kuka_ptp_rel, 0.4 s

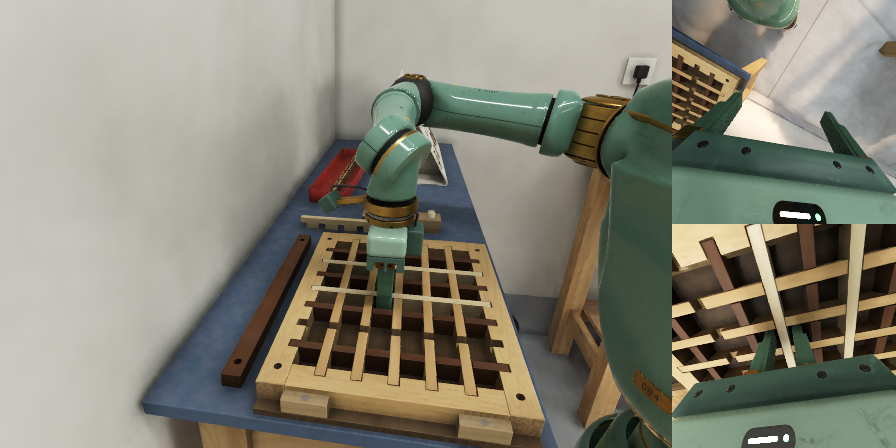R joints 112 39 -97 111 -118 103 60, 490 -148 21, 0 0 -100, -34 -94 0, 24. L joints 130 52 -72 127 -107 140 -149, 356 207 221, 0 0 -100, 0 100 0, 110. Torso joints 194. Base. Camera 644 323 361, -16 -89 -42, -98 17 0

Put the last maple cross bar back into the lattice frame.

R: PTP_REL {A1 2.56, A2 1.96, A3 0.54, A4 0.51, A5 1.54, A6 2.06, A7 -2.51}
L: PTP_REL {A1 0.01, A2 -0.09, A3 0.04, A4 0.01, A5 0.02, A6 0.01, A7 0.10}
